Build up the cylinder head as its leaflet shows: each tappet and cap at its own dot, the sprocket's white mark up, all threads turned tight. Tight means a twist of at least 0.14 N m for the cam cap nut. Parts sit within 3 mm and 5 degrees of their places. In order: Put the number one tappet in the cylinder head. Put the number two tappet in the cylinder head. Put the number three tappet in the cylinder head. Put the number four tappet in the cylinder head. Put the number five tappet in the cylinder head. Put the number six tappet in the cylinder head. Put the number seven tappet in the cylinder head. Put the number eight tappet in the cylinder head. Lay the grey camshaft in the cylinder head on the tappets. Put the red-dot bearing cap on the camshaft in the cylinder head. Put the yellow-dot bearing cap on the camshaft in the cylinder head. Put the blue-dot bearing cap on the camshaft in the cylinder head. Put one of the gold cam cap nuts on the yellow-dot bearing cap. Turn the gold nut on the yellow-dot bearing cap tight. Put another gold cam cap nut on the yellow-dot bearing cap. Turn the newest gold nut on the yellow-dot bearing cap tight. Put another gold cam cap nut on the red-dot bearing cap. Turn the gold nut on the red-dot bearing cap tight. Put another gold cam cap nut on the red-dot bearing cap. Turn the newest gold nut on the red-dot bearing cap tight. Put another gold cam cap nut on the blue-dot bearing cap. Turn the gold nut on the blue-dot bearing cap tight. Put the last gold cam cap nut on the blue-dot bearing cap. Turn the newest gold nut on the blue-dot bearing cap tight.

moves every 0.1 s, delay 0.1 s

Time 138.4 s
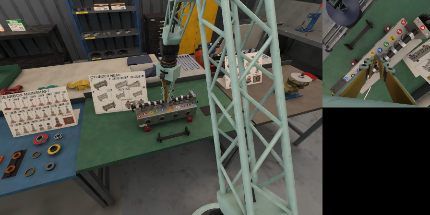C543 R509653435500600500411500546019e525480359 E484543

R500500500500459500500
R500500500500459500500
R500500500500459500500
R500500500500459500500
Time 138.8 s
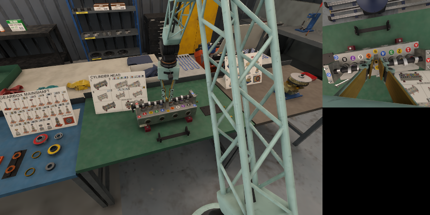C543 R509653435500600500400500493019e525479359 E484543

R500500500500459500500
R500500500500459500500
R500500500500459500500
R500500500500459500500
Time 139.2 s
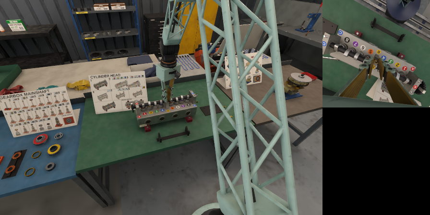C543 R509653435500600500428500430019e525479359 E484543

R500500500500459500500
R500500500500459500500
R500499500500459500500
R500500500500459500500
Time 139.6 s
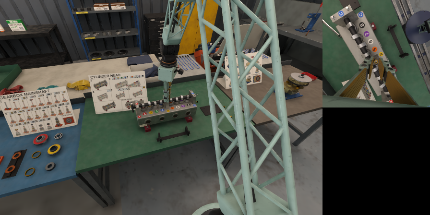C543 R509653435500600500475500403019e525479359 E484543

R500500500500459500500
R500500500500459500500
R500500500500459500500
R500500500500459500500
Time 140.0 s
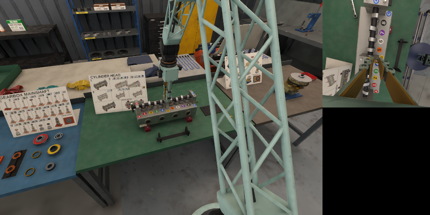C543 R509653435500600500536500407019e525479359 E484543

R500500500500459500500
R500500500500459500500
R500500500500459500500
R500500500500465500481
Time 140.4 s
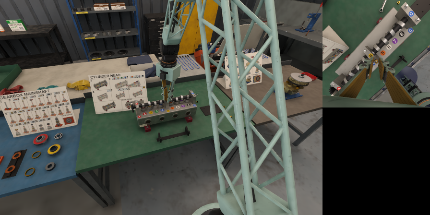C543 R509653435500600500588500452019e525479359 E484543

R500500500500481500500
hold
hold
hold
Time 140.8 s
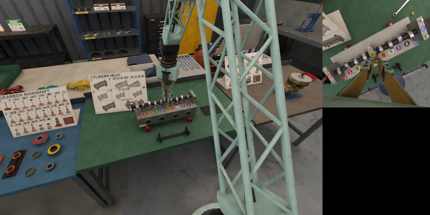C543 R509653435500600500595500468012e525479359 E484543

hold
R500500500500507500500
R500500500500523500500
R500500500500535500500
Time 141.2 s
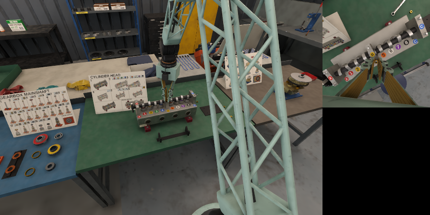C543 R509653435500600500588500453012e525480359 E484543

R500500500500540500500
R500500500500541500500
R500500500500541500500
R500500500500541500500
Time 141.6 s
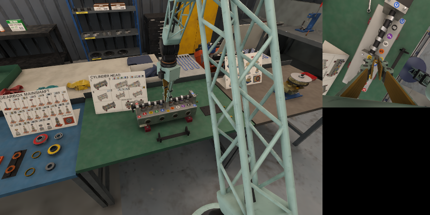C543 R509653435500600500545500411012e525480359 E484543

R500500500500541500500
R500500500500541500500
R500500500500541500500
R500500500500541500500
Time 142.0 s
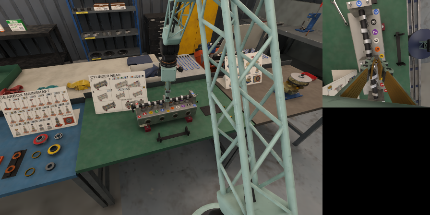C543 R509653435500600500493500400012e525480359 E484543

R500500500500541500500
R500500500500541500500
R500500500500541500500
R500500500500540500500
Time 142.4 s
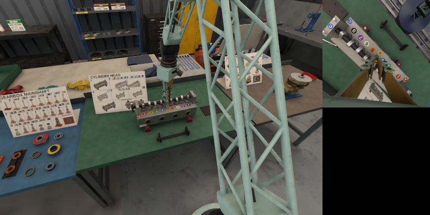C543 R509653435500600500436500423012e525480359 E484543

R500500500500540500500
R500500500500541500500
R500500500500541500500
R500500500500541500500
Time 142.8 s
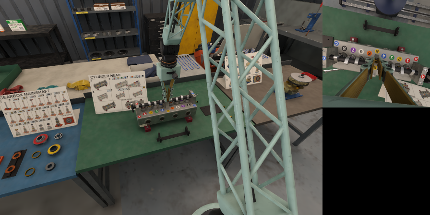C543 R509653435500600500402500482012e525480359 E484543

R500500500500541500500
R500500500500541500500
R500500500500541500500
R500500500500541500500
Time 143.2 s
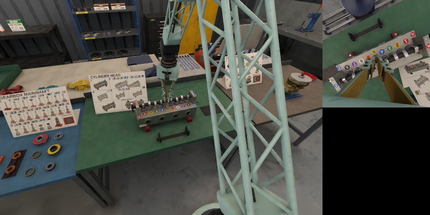C543 R509653435500600500406500535012e525480359 E484543

R500500500500540500500
R500500500500540500500
R500500500500541500500
R500500500500541500500
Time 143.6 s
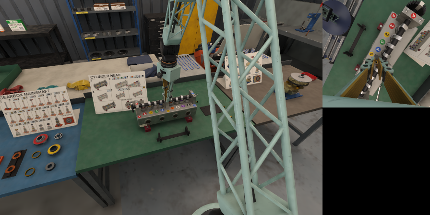C543 R509653435500600500444500583012e525480359 E484543

R500500500500541500500
R500500500500541500500
R500500500500540500500
R500500500500540500500
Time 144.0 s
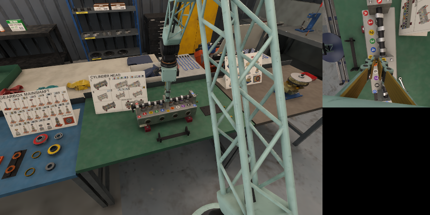C543 R509653435500600500502500600012e525480359 E484543

R500500500500541500500
R500500500500541500500
R500500500500541500500
R500500500500534500500
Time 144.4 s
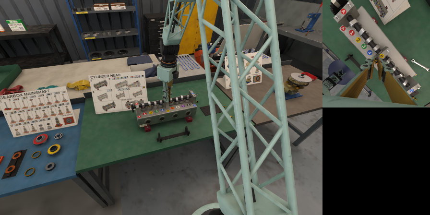C543 R509653435500600500560500580012e525480359 E484543

R500500500500518500500
hold
R500500500500501500500
hold
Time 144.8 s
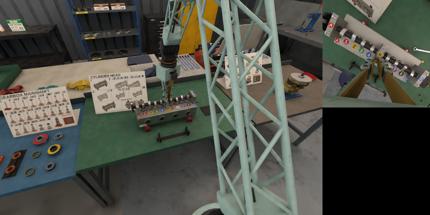C543 R509653435500600500577500564012e525480359 E484543

hold
R500500500500499500510
R500500500500499500507
R500500500500500500500
hold
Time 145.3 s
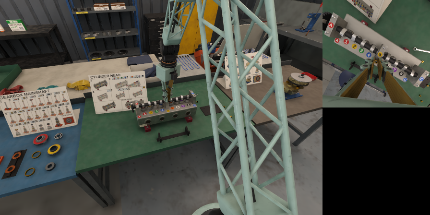C543 R509653435500600500577500564022e525480359 E484543

R500500500500494500500
R500500500500478500500
R500500500500464500500
R500500500500459500500
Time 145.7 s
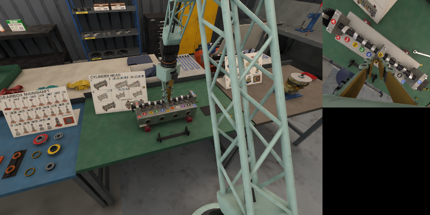C543 R509653435500600500567500574019e525480359 E484543

R500500500500459500500
R500500500500459500500
R500500500500458500500
R500500500500458500500
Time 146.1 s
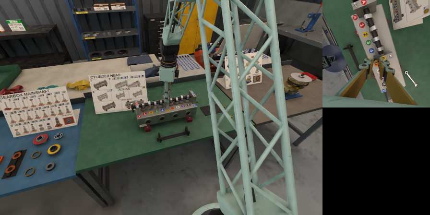C543 R509653435500600500512500599019e525480359 E484543

R500500500500459500500
R500500500500459500500
R500500500500459500500
R500500500500459500500
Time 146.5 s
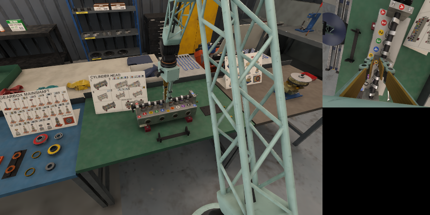C543 R509653435500600500444500583019e525479359 E484543

R500500500499459500500
R500500500500459500500
R500500500500459500500
R500499500500459500500
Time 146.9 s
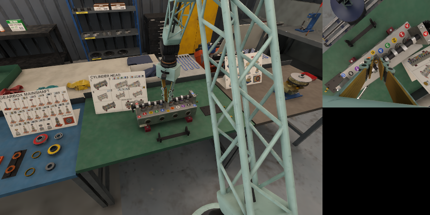C543 R509653435500600500406500535019e525480359 E484543

R500500501500459500500
R500500500500459500500
R500500500500459500500
R500500500500459500500
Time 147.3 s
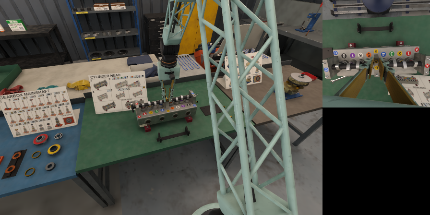C543 R509653435500600500404500474019e525480359 E484543

R500500500500459500500
R500500500500459500500
R500500500500459500500
R500500500500459500500
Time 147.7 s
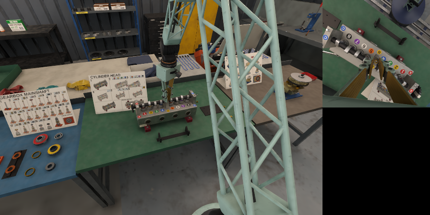C543 R509653435500600500431500427019e525480359 E484543

R500500500500459500500
R500500500500459500500
R500500500500459500500
R500500500500459500500
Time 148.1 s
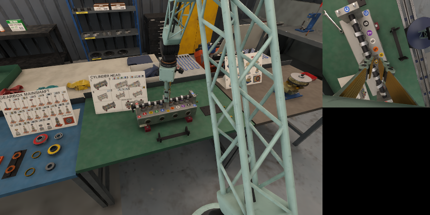C543 R509653435500600500494500400019e525480359 E484543

R500500500501459500500
R500500500500459500500
R500500499500459500500
R500501500500460500500
